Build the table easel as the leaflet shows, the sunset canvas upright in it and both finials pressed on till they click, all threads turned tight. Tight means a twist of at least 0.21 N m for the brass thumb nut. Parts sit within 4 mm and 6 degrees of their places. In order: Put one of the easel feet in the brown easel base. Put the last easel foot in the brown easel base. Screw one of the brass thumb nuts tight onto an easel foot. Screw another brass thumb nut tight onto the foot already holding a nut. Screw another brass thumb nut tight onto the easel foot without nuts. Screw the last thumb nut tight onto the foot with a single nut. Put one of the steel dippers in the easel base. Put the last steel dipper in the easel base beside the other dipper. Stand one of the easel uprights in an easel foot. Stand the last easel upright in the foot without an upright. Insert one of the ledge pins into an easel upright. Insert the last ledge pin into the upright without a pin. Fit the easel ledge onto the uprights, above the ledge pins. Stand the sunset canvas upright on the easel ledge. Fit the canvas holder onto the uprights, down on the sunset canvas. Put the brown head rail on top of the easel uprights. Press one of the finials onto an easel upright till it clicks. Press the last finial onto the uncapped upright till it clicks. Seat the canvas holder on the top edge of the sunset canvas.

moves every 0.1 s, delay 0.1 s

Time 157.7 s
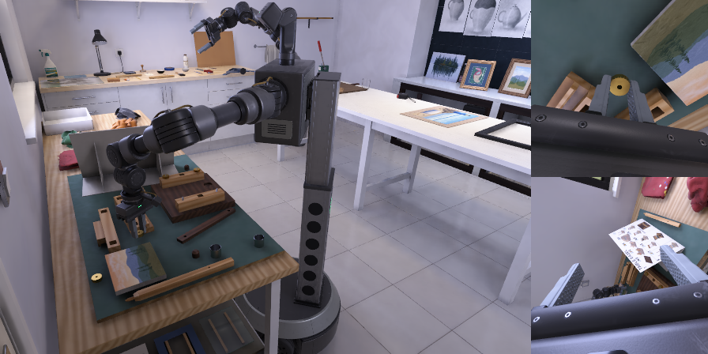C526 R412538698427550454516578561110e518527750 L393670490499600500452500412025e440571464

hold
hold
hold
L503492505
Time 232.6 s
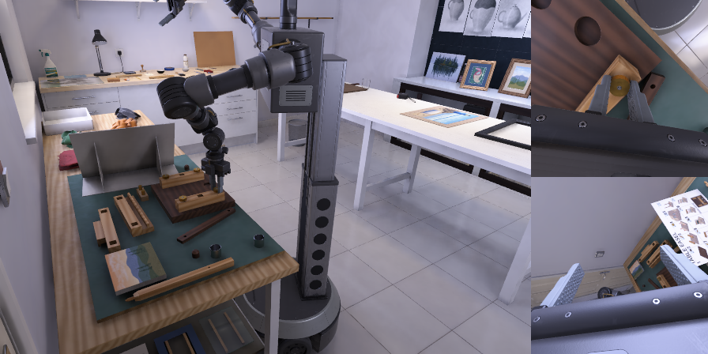C526 R384505651447550431493578562110e466495736 L451664555500600500571500429025e432562506

L500499499500539501500
hold
hold
hold
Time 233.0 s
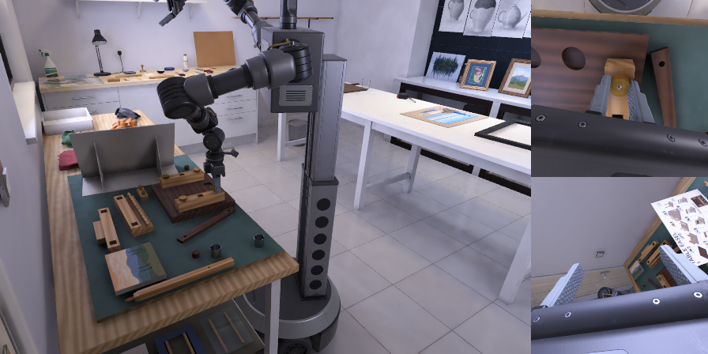C526 R384505651447550431493578562110e466495736 L451664555500600500534500406025e432561507

hold
L500499499500500501510
hold
hold
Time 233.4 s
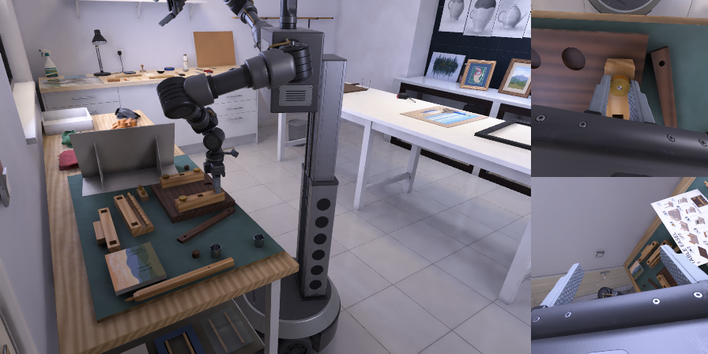C526 R384505651447550431493578562110e466495736 L451664555500600500534500406033e432561507

hold
L500500500500488500500
L500500500500467500500
L500500500500449499500
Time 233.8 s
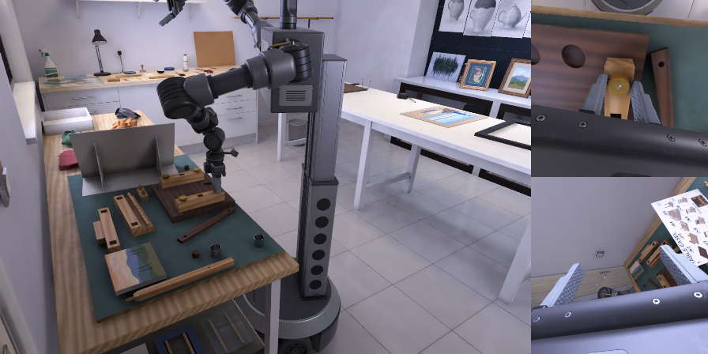C526 R384505651447550431493578562110e466495736 L451664555500600500542500409035e432561507

L500500500501442500500
L500500500501441500500
L500500500500440500500
L500500500500439499500
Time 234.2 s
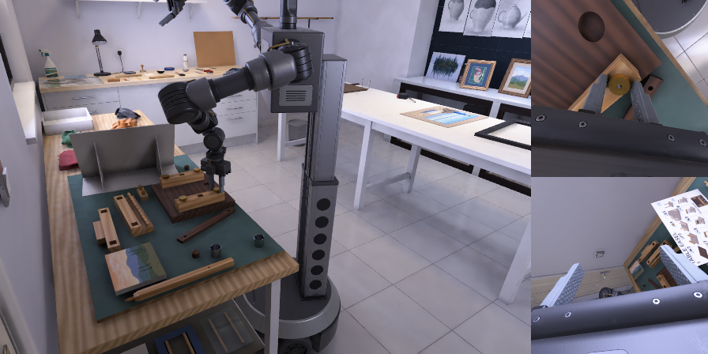C526 R384505650447550431493578562110e466495736 L451664555500600501596500471035e434565504

L501500500500439499500e503506497
L500500500500439500500
L500500500500440500500
L500500500500440500500
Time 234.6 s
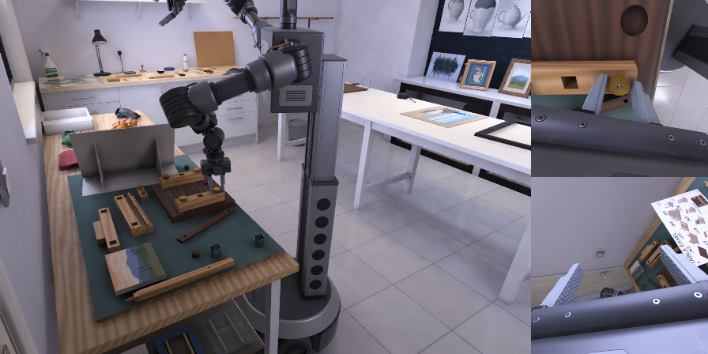C526 R384505651447550431493578562110e466495736 L451664555500600500588500548035e435568502

L500500499500440500500
L500500500500440500500
L501500500500439500500e503506498
L500500500500440500500
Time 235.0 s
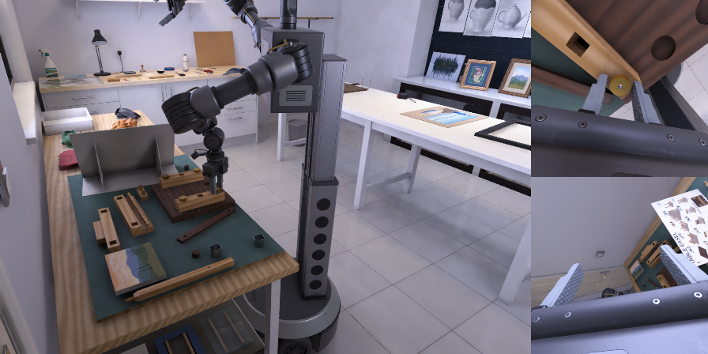C526 R384505650447550431493578562110e466495736 L451664555500600500528500596035e437571501

L500500500500439500500
L500500500500440500500e499499501
L500500500500440500500e497495502
L500500500500440500500
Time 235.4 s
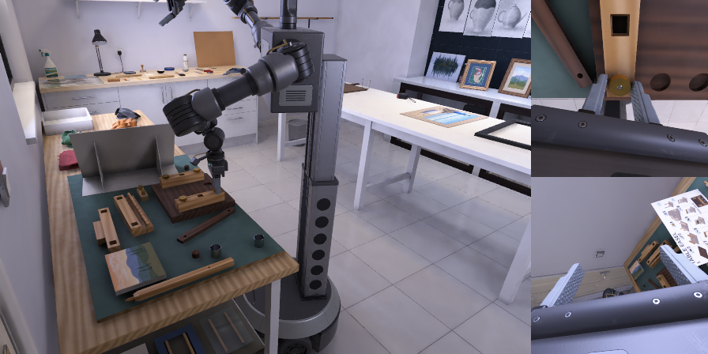C526 R384505650447550431493578562110e466495736 L451664555499600500452500588035e437571501

L501500500501440499500
L501500500501440499500e500499500
L500500499500440499500e496494502
L499500500500440500500
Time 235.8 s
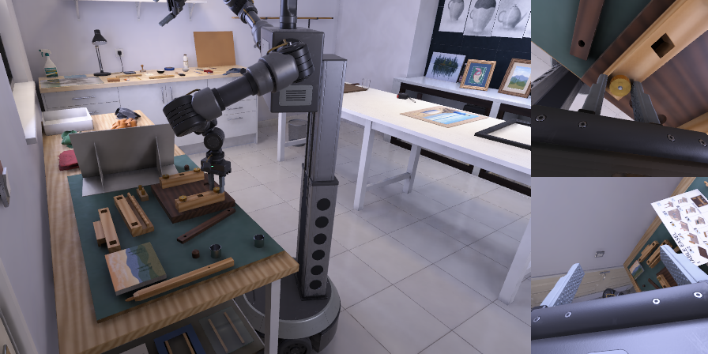C526 R384505651447550431493578562110e466495736 L451664555500600501407500537035e438572500

L500500500500440500500
L500499500500439500500e501502499
L501500500500440499500e497495503
L500500500500440499500
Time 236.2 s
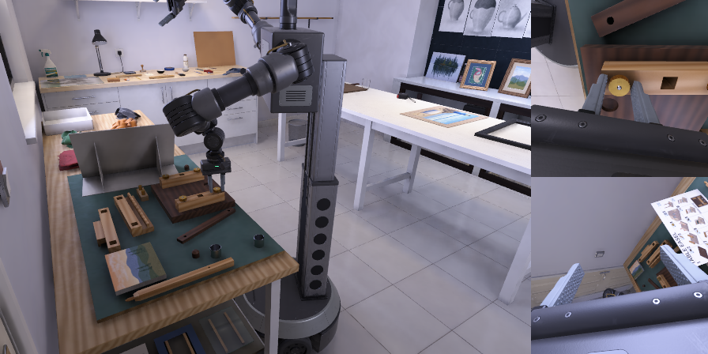C526 R384505651447550431493578562110e466495736 L451664555500600500413500451035e437571501

L500500500500440500500
L500500500500451500482e503505497
L500500500500472500500
hold
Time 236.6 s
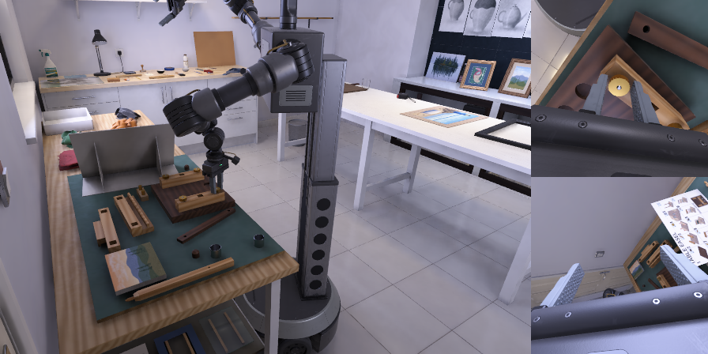C526 R384505651447550431493578562110e466495736 L451664555500600500456500410027e438572500

hold
L500500499500512500500
L500500499500533500500
L500500499500551500500e496493503
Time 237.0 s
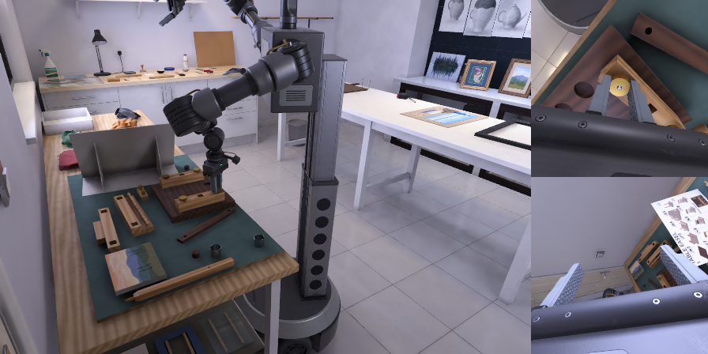C526 R384505651447550431493578562110e466495736 L451664555500600500445500417025e438572500

L500500499500559500500
L500500499500560501500
L500500499500561501490e495490504
L500500500500560501500
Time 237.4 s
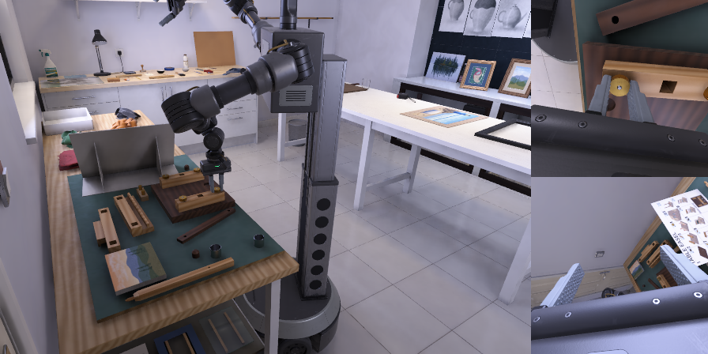C526 R384505651447550431493578562110e466495736 L451664555500600500402500479025e436569501

L500500500500561501500
L500500500500560501500
L500499500500560501500
L500499499500560501500e495490506
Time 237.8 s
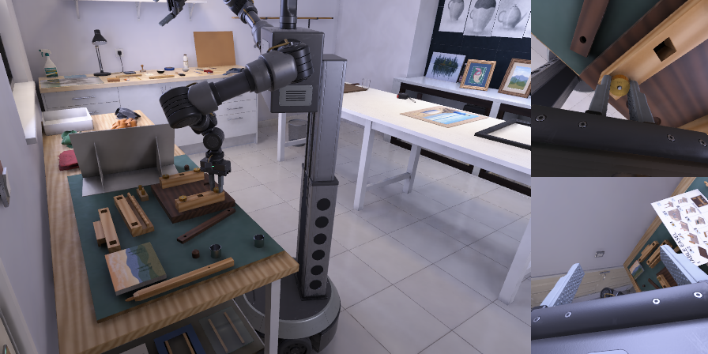C526 R384505651447550431493578562110e466495736 L451664555501600500416500554025e434566503

L500499499500561501500
L500499499500560501500
L500499499500560501500
L500499499500561501500e496491506
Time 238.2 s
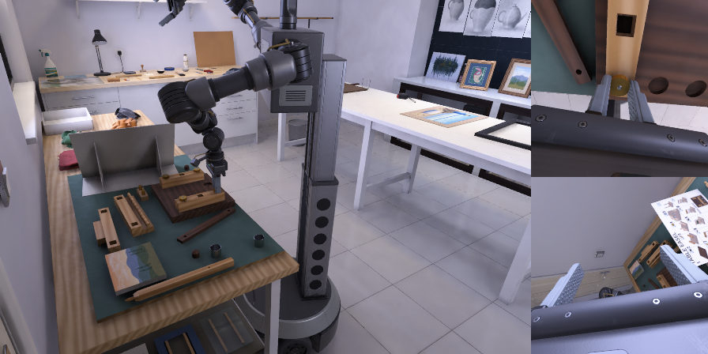C526 R384505651447550431493578562110e466495736 L451664555501600500480500598025e433563505

L500499499500560501500
L500499499500560501500e500500499
L500499499500560501500
L500499499500560501500
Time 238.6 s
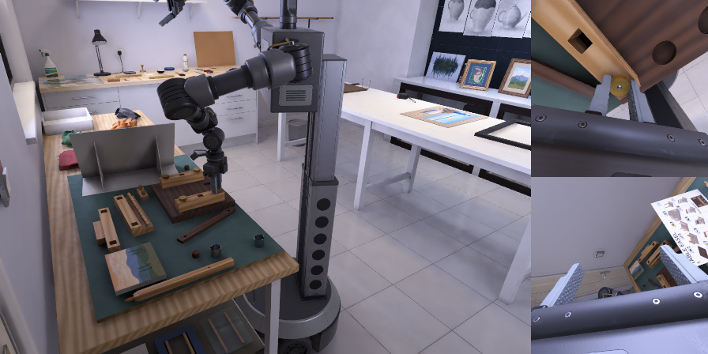C526 R384505651447550431493578562110e466495736 L451664555500600500546500589025e432561507

L501499499500561501500e499497501
L500499499500561501500e502503497
L500499499500560500500
L500499499500560500500
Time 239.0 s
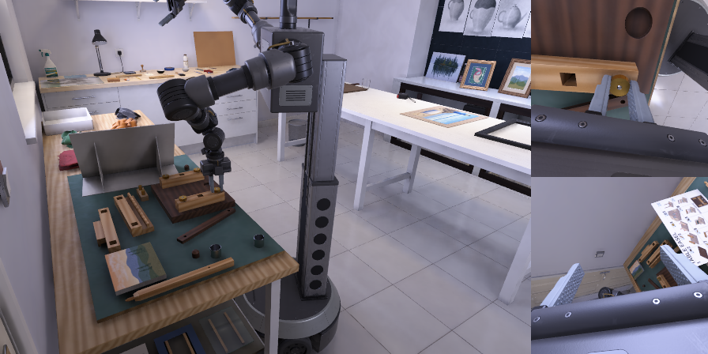C526 R384505651447550431493578562110e466495736 L451664555500600500598500520025e432562506

L500499499500560501500e500499500
L500499499500560501500
L500499499500560501500
L500499499500561501500
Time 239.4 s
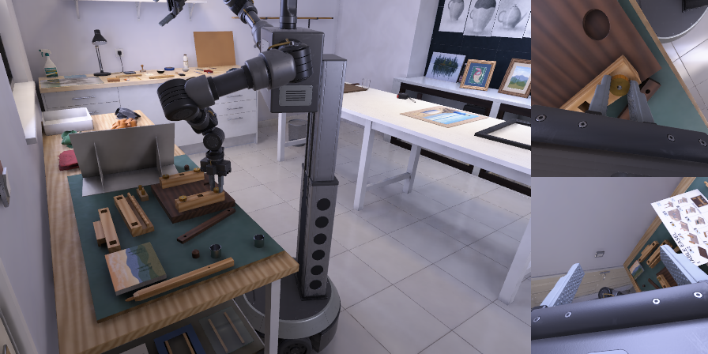C526 R384505651447550431493578562110e466495736 L451664555500600500584500445025e432561507

L500499499500561501500
L500499499500549501500
L500499499500527501500
hold
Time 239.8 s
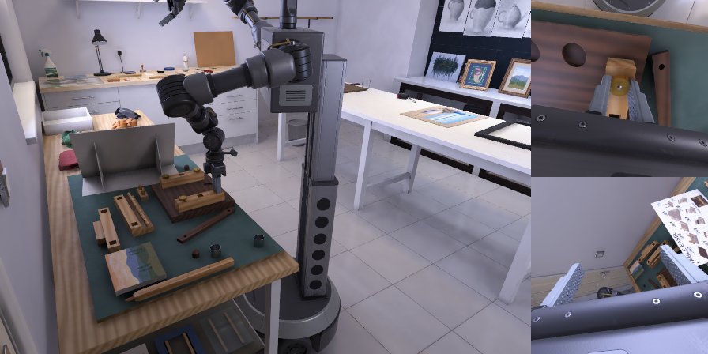C526 R384505651447550431493578562110e466495736 L451664555500600500535500406025e431559508

hold
L500499499500500500500
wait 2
L500499499500500500510
hold
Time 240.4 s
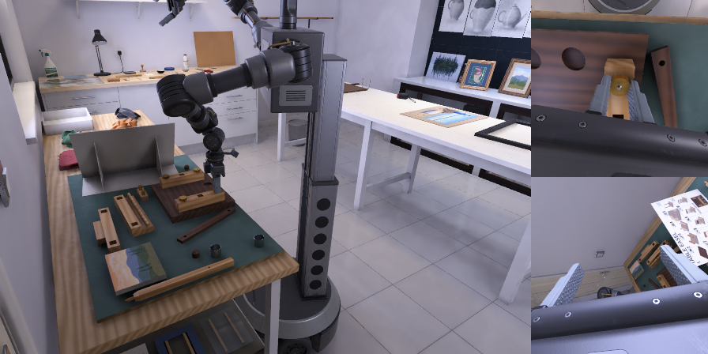C526 R384505651447550431493578562110e466495736 L451664555500600500533500406025e431559508

hold
hold
L500500500500495500500
L500500501500477500500
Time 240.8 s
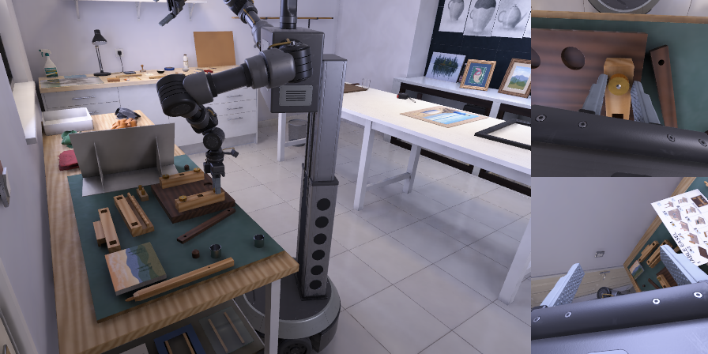C526 R384505650447550431493578562110e466495736 L451664555500600500535500406035e431559508

L500500501500457500500
L500500500500444500500
L500500499500440500500
L501500499500440500500
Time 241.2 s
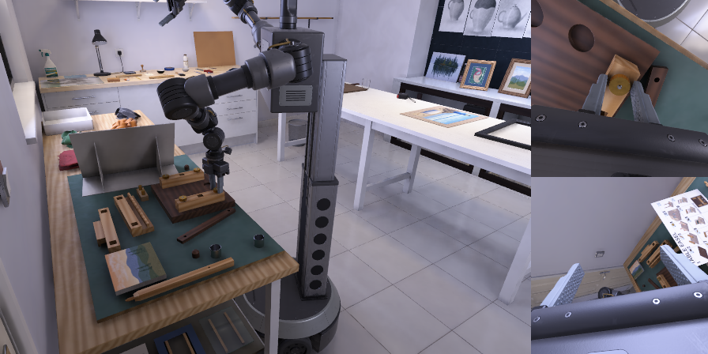C526 R384505651447550431493578562110e466495736 L451664555500600500584500446035e432562506

L501500500501440500500
L500500500500440500500e503506495
L500500500500441500500
L500500500500441500500
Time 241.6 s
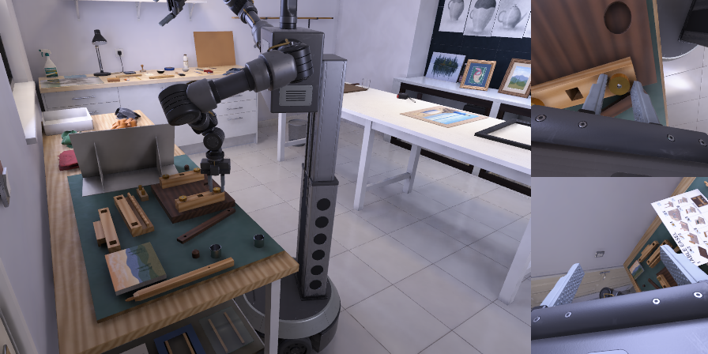C526 R384505650447550431493578562110e466495736 L451664555500600500599500511035e434565504

L500500500500440500500
L500500500500439500500
L500500500500439500500e503506497
L500500500500439500500
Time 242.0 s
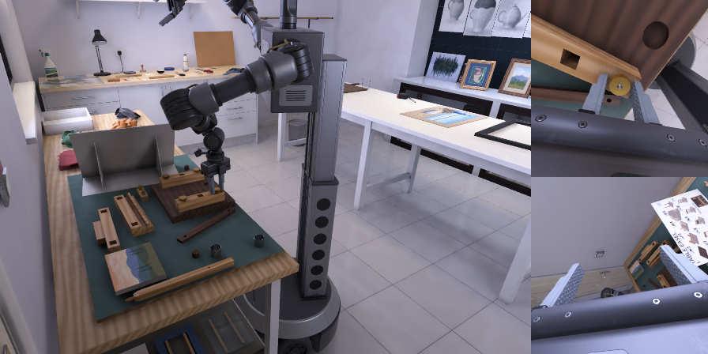C526 R384505651447550431493578562110e466495736 L451664555500600500554500584035e436569502

L500500500500440500500
L501500500500440500500
L500500500500440500500
L500500500500440500500e502505497
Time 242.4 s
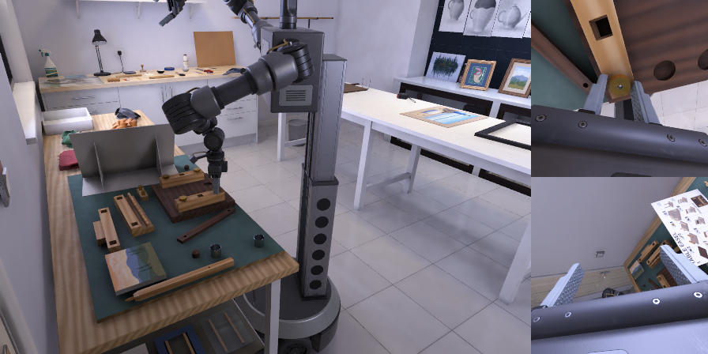C526 R384505651447550431493578562110e466495736 L451664555500600500479500598035e437572500

L500500500500440500500e497496501
L500499500500440500500e496494502
L500499500500440499500
L501500500501439499500
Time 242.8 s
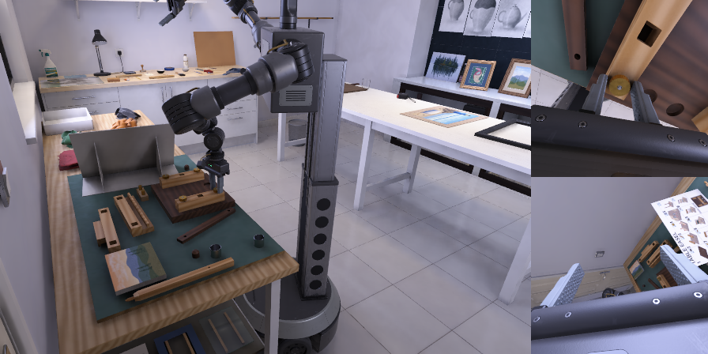C526 R384505651447550431493578562110e466495736 L451664555500600500416500554035e437571501

L500500500500440500500e500500499
L500500499500439500500e497495503
L500500500500440500500
L501500500500439499500
